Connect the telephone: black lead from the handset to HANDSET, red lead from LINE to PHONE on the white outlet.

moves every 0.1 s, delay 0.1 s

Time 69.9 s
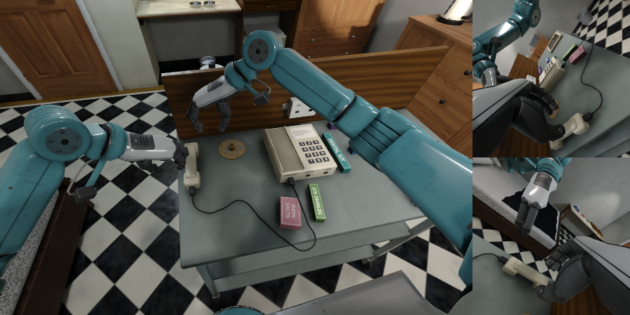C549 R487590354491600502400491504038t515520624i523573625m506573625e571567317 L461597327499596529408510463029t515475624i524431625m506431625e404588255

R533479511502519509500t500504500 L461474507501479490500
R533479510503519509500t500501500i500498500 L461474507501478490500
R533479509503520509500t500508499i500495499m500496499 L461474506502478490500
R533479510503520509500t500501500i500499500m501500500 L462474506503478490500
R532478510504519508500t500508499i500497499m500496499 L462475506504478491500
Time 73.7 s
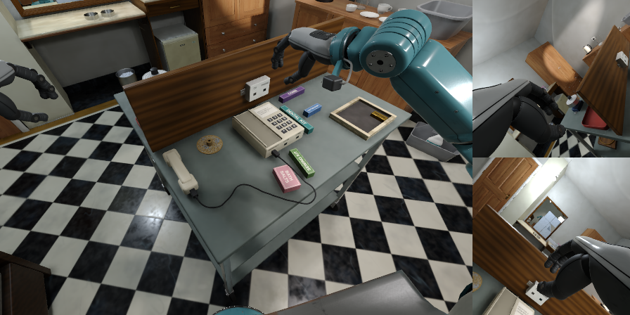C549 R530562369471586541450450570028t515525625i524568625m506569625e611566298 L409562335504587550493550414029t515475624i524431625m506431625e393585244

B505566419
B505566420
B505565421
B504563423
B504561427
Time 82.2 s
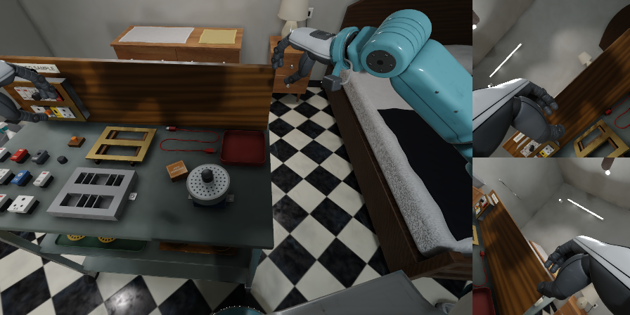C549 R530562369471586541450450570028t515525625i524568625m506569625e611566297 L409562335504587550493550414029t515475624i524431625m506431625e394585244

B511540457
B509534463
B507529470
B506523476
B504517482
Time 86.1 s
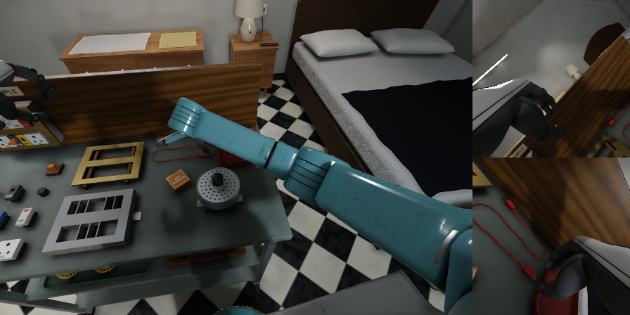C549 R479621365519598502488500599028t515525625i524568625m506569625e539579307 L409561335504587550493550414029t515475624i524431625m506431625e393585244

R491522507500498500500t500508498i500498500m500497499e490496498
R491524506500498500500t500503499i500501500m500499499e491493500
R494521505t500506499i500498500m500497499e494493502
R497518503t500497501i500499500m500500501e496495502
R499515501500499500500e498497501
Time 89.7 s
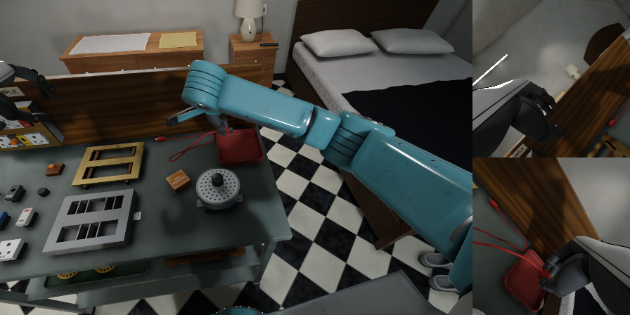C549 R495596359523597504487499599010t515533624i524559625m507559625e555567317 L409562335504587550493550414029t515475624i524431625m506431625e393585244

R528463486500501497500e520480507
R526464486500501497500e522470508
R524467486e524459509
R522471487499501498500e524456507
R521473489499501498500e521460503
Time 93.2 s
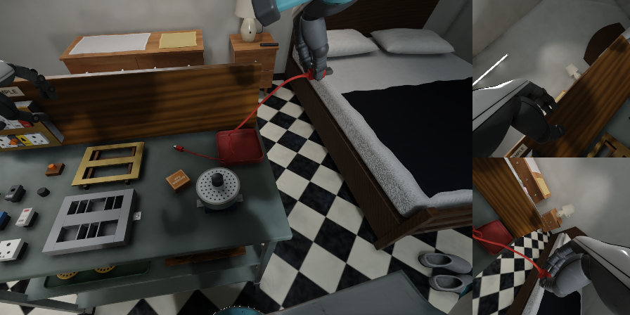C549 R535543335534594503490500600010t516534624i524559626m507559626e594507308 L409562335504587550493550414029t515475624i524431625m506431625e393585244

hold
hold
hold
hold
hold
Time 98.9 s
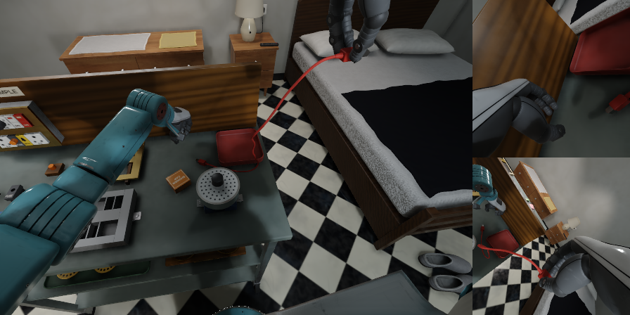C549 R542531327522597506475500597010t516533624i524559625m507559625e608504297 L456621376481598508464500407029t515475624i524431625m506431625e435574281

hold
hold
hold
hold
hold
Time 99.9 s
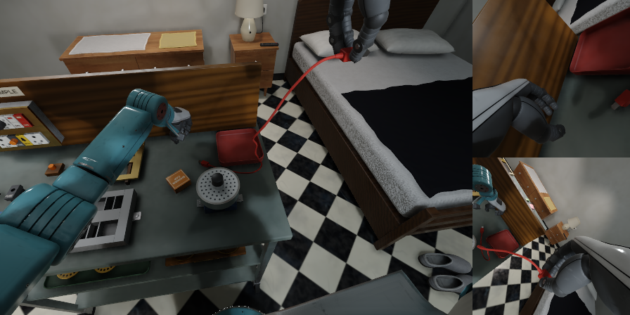C549 R542531327522597506475500597010t516533624i524559625m507559625e608504297 L456621376481598508464500407029t515475624i524431625m506431625e435574281

hold
R498510506500502499500 L505499495499500498500e496500499
R496520511500503498500 L511499491497501495500e496503497
R494527514500504497500 L513500488497501492500e495508496
R494529516501505496500 L514500488497501491500
R494530516501505496500 L514500487496501492500
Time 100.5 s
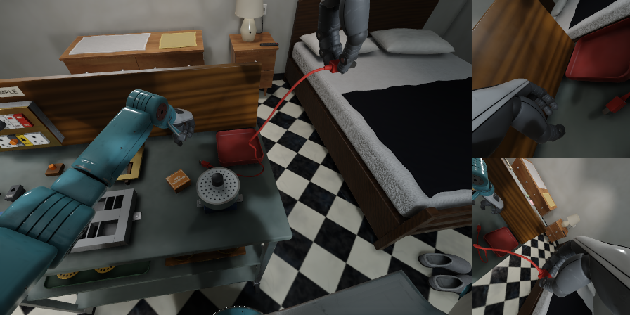C549 R541538331525597505478501598010t516533624i524559625m507559625e606506299 L460621373488599505463500407029t515475624i524431625m506431625e433576280

R494530516501505496500 L515500487496502492500
R494530516501505496500 L515500487496502492500
R493530516501504496500 L514500488496501492500
R493530516501504496500e484506513 L514500488497501492500
R494529515501505497500e483506512 L513500488497501492500
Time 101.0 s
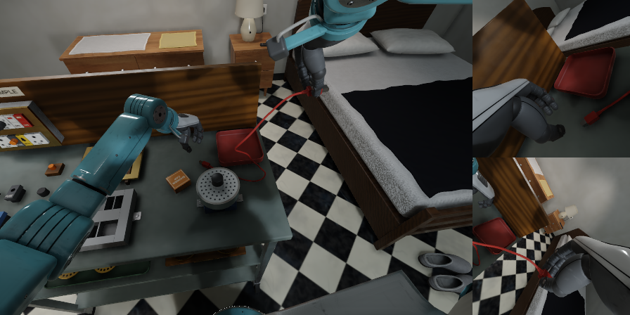C549 R537554340533594504488501599010t516533624i524559625m507559625e598510307 L469621366503600499460500408029t515475624i524431625m506431625e433580277

R495522512501504498500e487505509 L510499490497501494500
R497515508501502498500 L508500493497501496500
R499508504 L505500496499500497500
hold
L500500500500500500500
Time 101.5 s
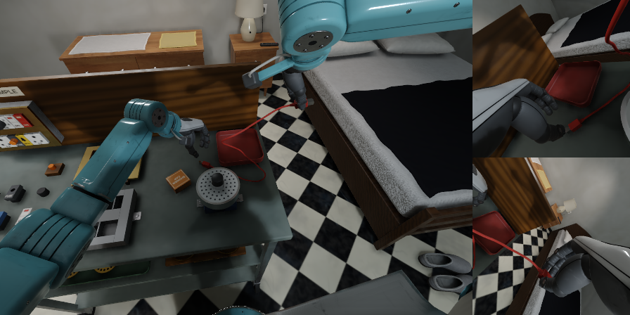C549 R535565345537593503493500600010t516533624i524559625m507559625e592512311 L474621361513599494459500409029t515475624i524431625m506431625e433583275

hold
hold
hold
L504511496500501499500
L508523493500502499500t501494499i500503499m500503499
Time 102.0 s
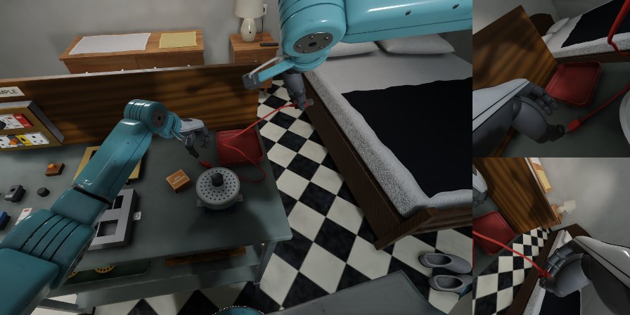C549 R535565345537593503493500600010t516533624i524559625m507559625e592512312 L474621361513599494459500409029t515475624i524431625m506431625e433583275

L508526493499502499500t500499500i500502500m500502500
L506521496t501495499i500503499m500502499
L503519498t501489497i499506499m500505498
L501515499t500499500i499500500m500501500
L500509500t500494499i500502500m500503500
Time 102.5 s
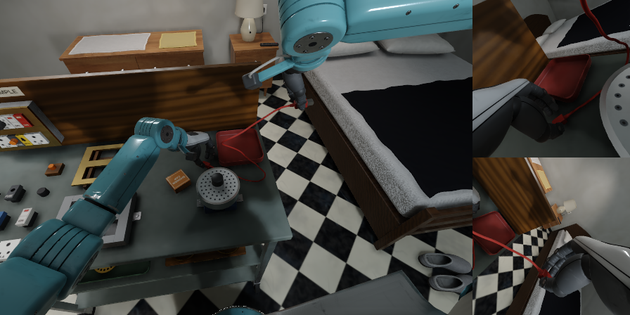C549 R535565345537593503493500600010t516533624i524559625m507559625e592512312 L478632358514599493457500410021t516470623i524434624m506434624e435587273

Lt499507502i501497501m500497502
Lm500498501
Lm500497501
hold
Lt500495500i500504500m500504501
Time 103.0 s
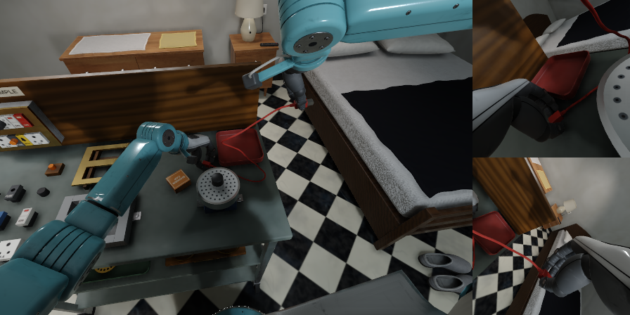C549 R535565345537593503493500600010t516533624i524559625m507559625e592512312 L478634358514599493457500410024t515473624i524433625m506434625e436587273

hold
Li500505500
Lt500496500i500505500m500505500
Lt500496500i500505500m500505500
Li500505500m500505500
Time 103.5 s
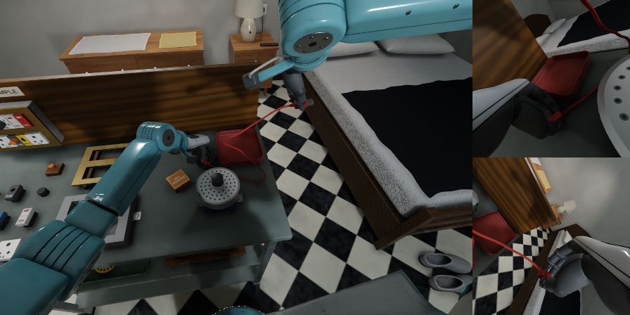C549 R535565345537593503493500600010t516533624i524559625m507559625e592512312 L478634358514599494457500410013t515467624i524439625m506440625e436587273

Lt500499499i499501499m500501499
Rt503520493 Lt501492497i499503498m500503498
Lt501486495i498505498m499505497
Lt502484495i499507498m499506497
Lt501486495
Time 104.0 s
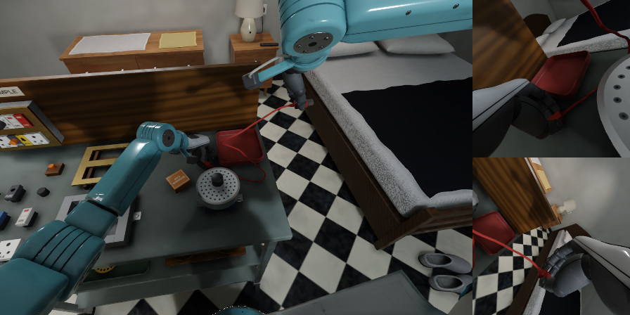C549 R535565345537593503493500600010t516533624i524559625m507559625e592512312 L478634358514599493457500410010t515465624i524440625m506441625e436587273

Lt501487496
hold
Lm500506498
hold
R498501501 L497499501
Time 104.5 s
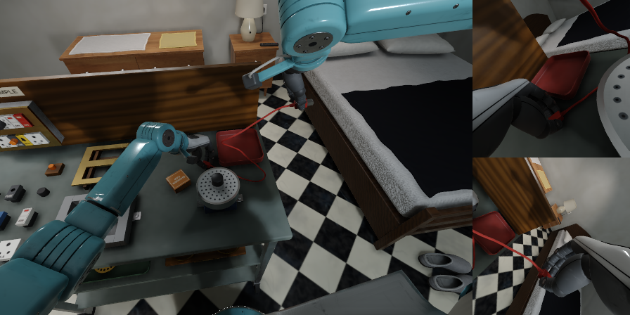C549 R535565345537593503493500600010t516533624i524559625m507559625e592512312 L478634358514599493457500410009t515465624i524441625m506441625e436587273

R495503501 L491497504
R492504501 L485495507
R491505501 L482494509500498500500
R492505501 L480496509500495500500
R492506501 L477498509500491500500
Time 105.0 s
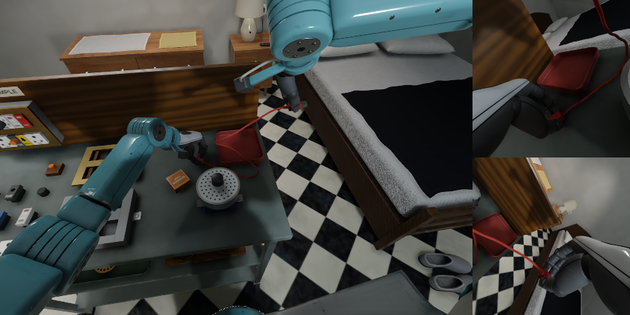C549 R532567345537593503493500600010t516533624i524559625m507559625e589512313 L471632361514599493459500409009t515465624i524441625m506441625e434585274

R492508501 L475499510500489500500
R491511501 L475499510500489500500
R490518502500500501500 L475500509501488500500
R489529503500500503500 L475500508501488500500
R488538504499500503500 L476501507500488500500
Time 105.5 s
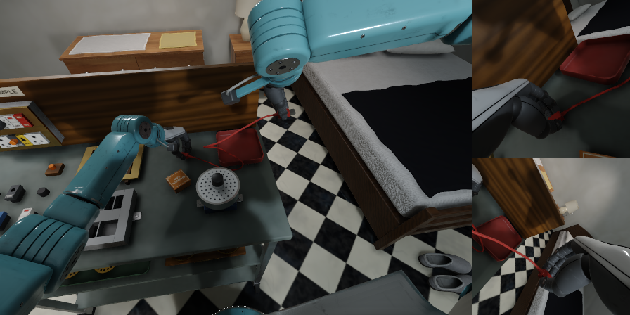C549 R527574346536593503493499600010t516533624i524559625m507559625e584515316 L458632366515599497479500402009t515465624i524441625m506441625e430584274

R488541504499500503500e487520509 L478500506500489500500
R487541504500500503500e487519508 L479501504500489500500
R487541504501500504500e488520507 L479501502500489501500
R488541504500500504500 L480502501500490501500
R488539504500500503500 L484502500500493500500
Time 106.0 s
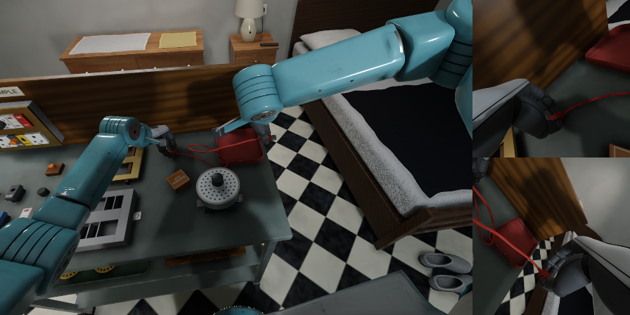C549 R520596348531595502493500600010t516533624i524559625m507559625e578526320 L446632368515599500499500400009t515465624i524441625m506441625e427584273

R490535503500500502500 L488503500500496500500
R492525502500500502500 L491504500500498500500
R496515501 L494504500
R498506500 L497503500
L499501500
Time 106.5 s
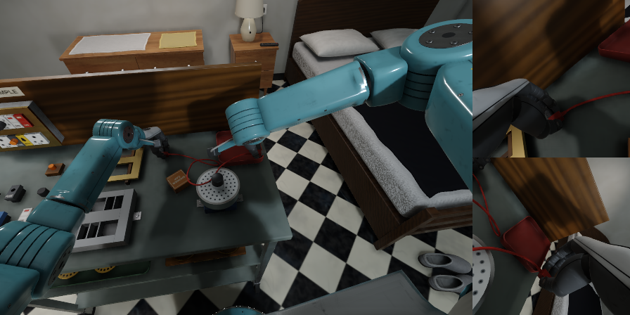C549 R516610350528596502494500600010t516533624i524559625m507559625e573536322 L440634369516599501505500400009t515465624i524441625m506441625e425584272

hold
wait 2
Lt501489497i499505498m500505498
Lt500496499i499502499m500502499
L500500500t500501500i500499500m500499500
Lt500501500
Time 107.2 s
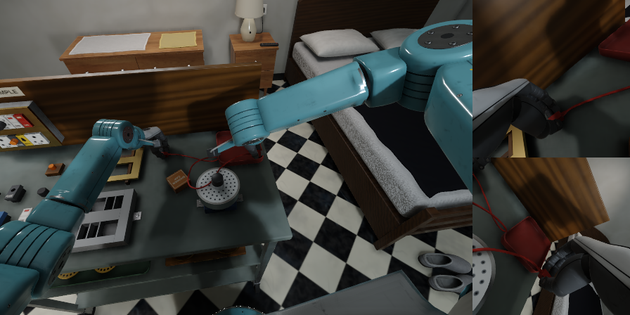C549 R516610350528596502494500600010t516533624i524559625m507559625e572536322 L440634369516599501505500400010t515466624i524441625m507441625e425584272

Lt500502500i500498500m500498500
Lt500502500i500497500m500497500
Lt500505500i500494500m500493500
Lt500507500i500493500m500490500
Lm500490500
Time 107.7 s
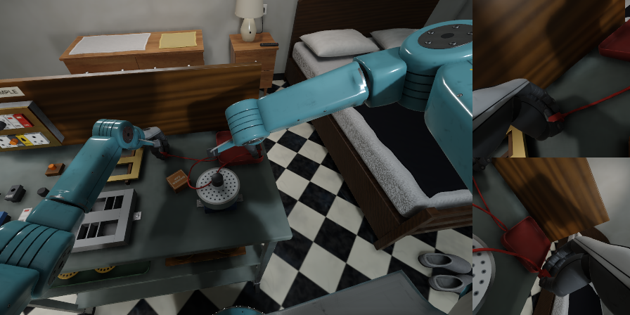C549 R516610350528596502494500600010t516533624i524559625m507559625e572536322 L440634368516599501505500400019t514470624i524436625m507436625e425584272

Lm500496500
hold
Lt501501500m500502500
L500499499500500502500
L501498499500500506500
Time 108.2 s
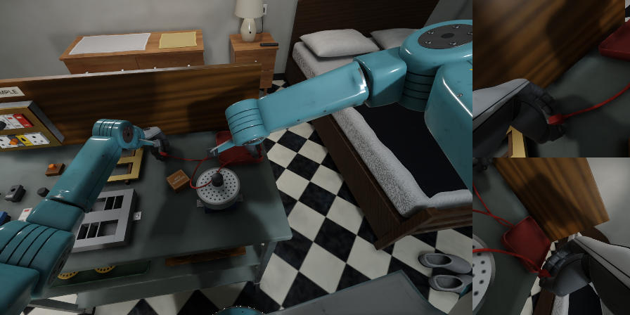C549 R516610350528596502494500600010t516533624i524559625m507559625e572536322 L440634368515599501505500400029t515475624i524432625m507430625e425584272

L502498499500500511500
L503497499500500513500
L503498498499500512500
L502498496499500508500
L501498493
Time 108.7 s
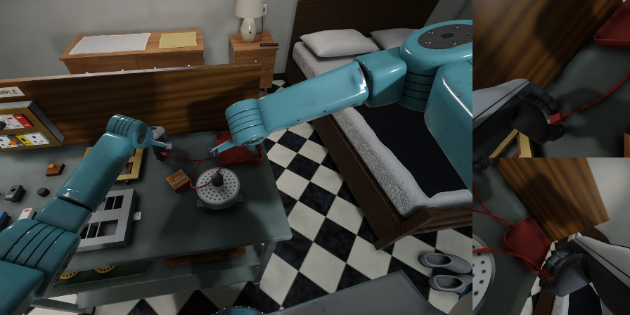C549 R516610350528596502494500600010t516533624i524559625m507559625e572536322 L441633368497600500505500400029t515475624i524432625m507431625e427584272

L500499492
L500498493
L500497493
L500497493
L500497493
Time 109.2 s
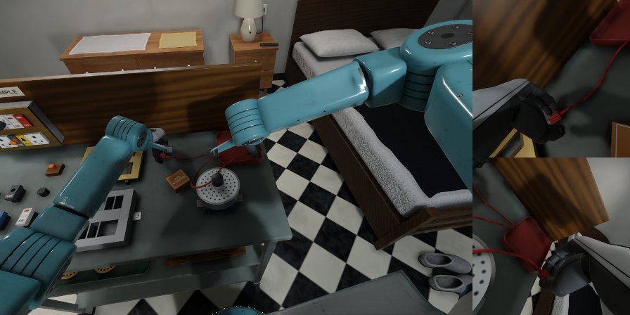C549 R516610350528596502494500600010t516533624i524559625m507559625e572536322 L441632364495600500505500400029t515475624i524432625m507431625e425587270

L500495494500500501500
L499487499500501505500
L497479505500502509500
L497475508500502510500
Rt501520493m499491496 L497479507499502509500
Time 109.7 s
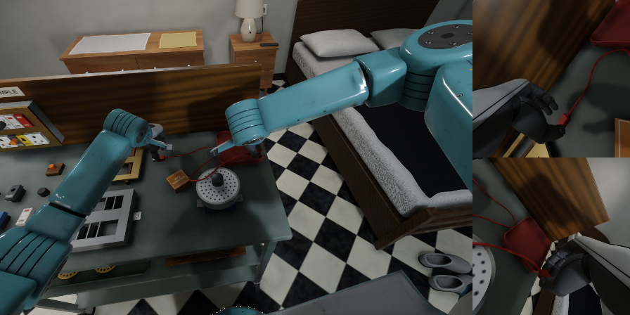C549 R516610350528596502494500600010t516533624i524559625m507559625e572536322 L440625363486599500503501400029t515475624i524432625m507431625e424586270

L498487504499501506500
hold
hold
hold
L501507501500495500500i500499500m500499500
L501515501500490500500t500496500i500501500m500501500
